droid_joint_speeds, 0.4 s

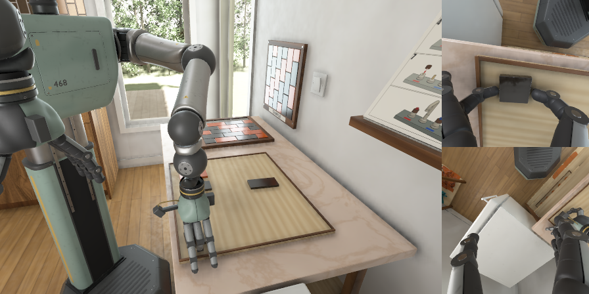R joints -36 134 43 117 -71 30 61, 469 -292 290, 0 0 -100, 0 100 0, 126, tips 0 -75 145, 23 74 147, 0 74 147, -23 74 147. L joints 86 -2 -112 67 -68 4 119, 551 -37 13, 0 0 -100, -74 67 0, 52, tips 0 35 131, 23 -102 129, 0 -34 135, -23 -103 129. Torso joints 793. Base. Camera 860 -426 520, -46 77 -44, 86 51 0

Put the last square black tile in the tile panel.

[0.00, 0.00, 0.00, 0.00, 0.00, 0.00, 0.00, 0.00, 0.000, 0.000, 0.000, 0.000, 0.000, 0.000, 0.000, 0.000, 0.000, 0.000, 0.000, 0.000, 0.00, 0.00, 0.00, -0.01, 0.00, 0.00, 0.00, 0.62, 0.000, -0.010, -0.007, 0.000, 0.000, 0.000, 0.000, 0.009, -0.010, 0.000, 0.000, 0.000, 0.000, 0.000, 0.000, 0.000]
